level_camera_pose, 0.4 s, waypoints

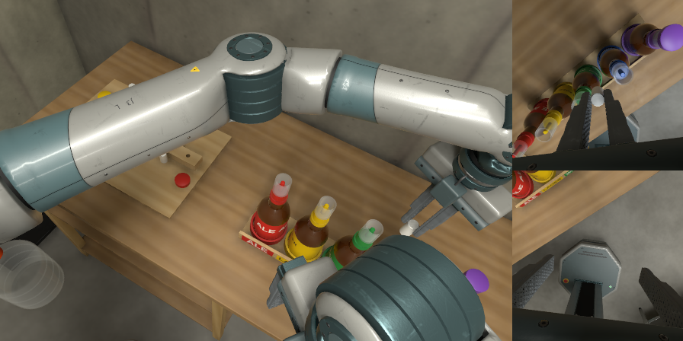R 100 462 40, 0 100 0, 37 0 -93, 128. L 341 538 261, -1 100 0, 51 0 -86, 19. Base. Camera 848, 9 83 55, 99 -10 0
R525615260500600500537500407128 L585635315499600500551500414019 B500500500

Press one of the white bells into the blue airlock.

L595637307500600500551500414000
